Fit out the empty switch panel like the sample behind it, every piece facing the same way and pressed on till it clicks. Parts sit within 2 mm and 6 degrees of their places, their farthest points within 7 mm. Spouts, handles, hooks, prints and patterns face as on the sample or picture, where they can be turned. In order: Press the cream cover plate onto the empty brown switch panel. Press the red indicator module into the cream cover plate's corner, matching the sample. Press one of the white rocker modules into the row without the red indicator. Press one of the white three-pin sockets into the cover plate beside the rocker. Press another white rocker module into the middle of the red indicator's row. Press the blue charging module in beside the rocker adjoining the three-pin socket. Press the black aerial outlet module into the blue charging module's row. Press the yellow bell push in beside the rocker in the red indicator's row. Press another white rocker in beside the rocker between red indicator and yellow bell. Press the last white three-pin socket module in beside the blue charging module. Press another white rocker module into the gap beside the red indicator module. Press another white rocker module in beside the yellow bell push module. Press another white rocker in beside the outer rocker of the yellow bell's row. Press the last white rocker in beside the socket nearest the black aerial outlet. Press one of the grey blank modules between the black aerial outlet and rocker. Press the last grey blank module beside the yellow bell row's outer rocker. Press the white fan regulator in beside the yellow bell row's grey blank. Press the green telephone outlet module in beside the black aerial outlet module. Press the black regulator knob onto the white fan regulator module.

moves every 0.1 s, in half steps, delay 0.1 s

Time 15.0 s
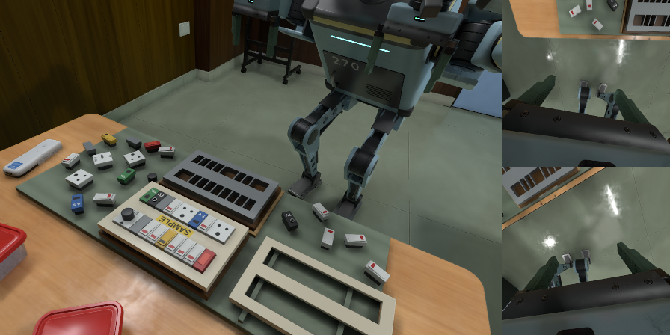C539 R502557449500600500424500565110e460519511 L575547388499600500423500564110e639512351

hold
B502498501
B507494504
B514489507
B522484510
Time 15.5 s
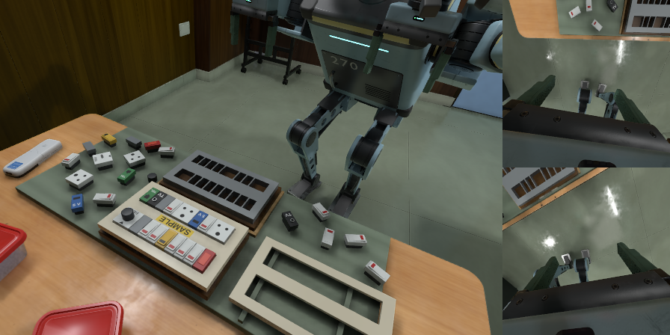C539 R500556448500600500423500564110e459519510 L573547387499600500423499564110e639512351

B529478514
B534474517
B539471519
B542468520
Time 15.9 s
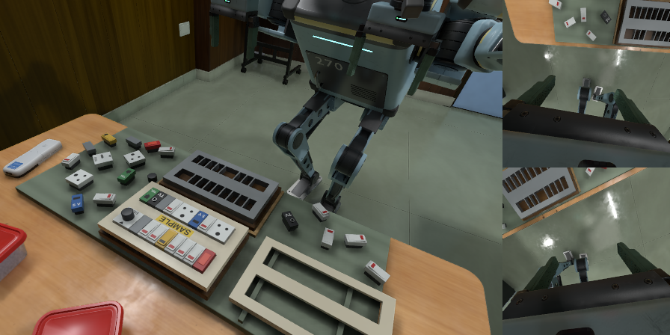C539 R486557439500600500421500561110e444519501 L562547382499600500420500560110e630512348

B545466522
B546465523
B546465523
B545466522
